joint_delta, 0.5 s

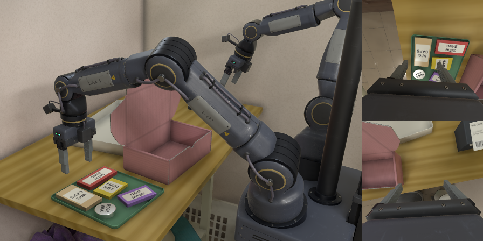R joints -14 0 -15 111 -23 49 5, 435 -281 1067, 36 2 -93, 4 -100 0, 110. L joints 13 40 3 67 -23 70 -3, 567 356 960, 0 0 -100, 2 -100 0, 76. Torso joints 512. Base. Camera -207 1039 1504, 50 -78 -38, -83 -55 4

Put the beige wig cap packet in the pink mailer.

R533501471457537490409500 L500499500502500499500500 B500500500
